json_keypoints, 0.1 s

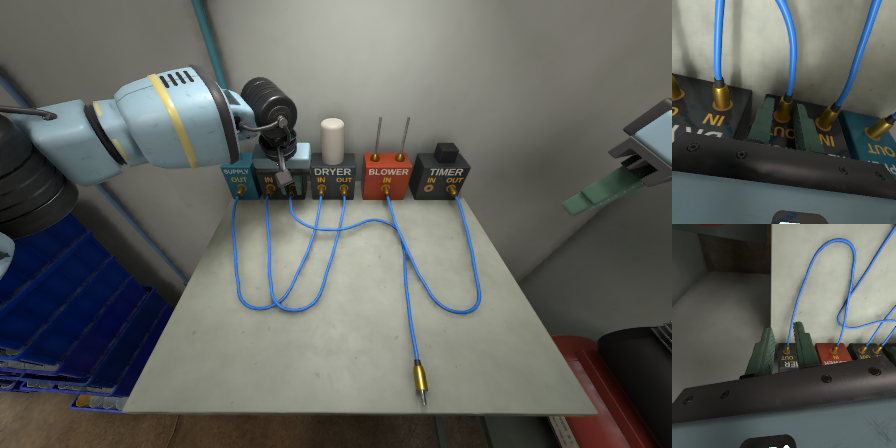R 443 -326 190, 27 9 -96, -29 96 0, 25. L 663 108 48, 26 0 -97, 1 100 0, 25. Base. Head 0 45. Camera 219 0 377, 70 0 -71, 0 -100 0
{"right": {"points": [410.9, -335.8, 305.4, 449.3, -346.8, 190.1, 436.2, -304.3, 190.3]}, "left": {"points": [631.8, 108.4, 163.8, 663.3, 130.5, 47.9, 663.1, 85.2, 48.1]}, "base": [0.0, 0.0, 0.000], "head": [0.000, 0.793]}

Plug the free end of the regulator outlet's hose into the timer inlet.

{"right": {"points": [402.8, -321.7, 300.1, 439.0, -338.5, 184.8, 432.6, -294.5, 184.9]}, "left": {"points": [618.6, 111.6, 189.6, 650.0, 133.0, 73.5, 648.8, 87.7, 73.7]}}
